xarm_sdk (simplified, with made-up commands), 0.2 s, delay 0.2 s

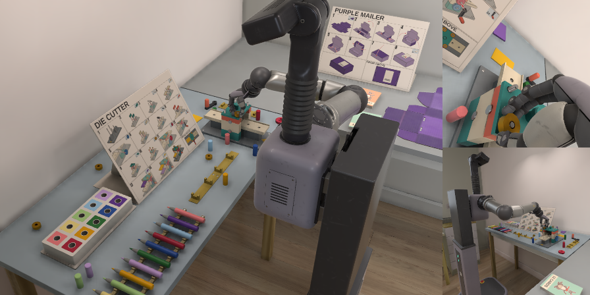R 408 -438 124, 0 0 -100, 92 -38 0, 17, tips 9 23 104, 20 50 104, 6 55 106, -8 36 47. Base. Camera -212 837 1007, 38 -71 -59, -88 -47 0
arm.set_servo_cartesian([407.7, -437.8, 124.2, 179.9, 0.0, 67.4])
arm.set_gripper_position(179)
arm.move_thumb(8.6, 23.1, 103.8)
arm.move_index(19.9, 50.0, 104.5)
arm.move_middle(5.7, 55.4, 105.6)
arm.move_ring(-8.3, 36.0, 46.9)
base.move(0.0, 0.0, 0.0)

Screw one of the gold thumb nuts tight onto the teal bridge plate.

arm.set_servo_cartesian([407.5, -437.4, 123.7, 180.0, -0.1, 71.3])
arm.set_gripper_position(311)
arm.move_thumb(10.3, 16.9, 103.8)
arm.move_index(20.3, 58.6, 104.5)
arm.move_middle(5.8, 63.2, 105.8)
arm.move_ring(-8.3, 35.0, 47.9)
base.move(0.0, 0.1, 0.0)
